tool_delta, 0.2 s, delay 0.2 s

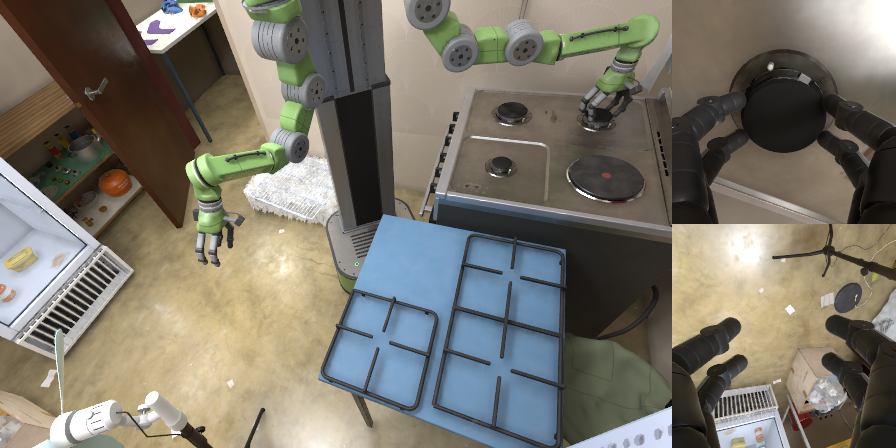R -469 771 577, -21 93 -30, -11 -33 -94, 69, tips 18 -43 147, 18 42 147, -18 42 147, -18 -42 147. L 751 785 1007, 0 100 0, -99 0 -14, 62, tips 18 39 146, 18 -39 147, -18 -40 146, -18 39 146. Base. Camera 1659, -12 76 63, 99 16 0

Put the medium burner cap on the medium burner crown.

R499500500500500500501t500499499i500500500m500500500r500500500 L500500507500500500485t500492499i500514498m500514498r500486498 B500500500
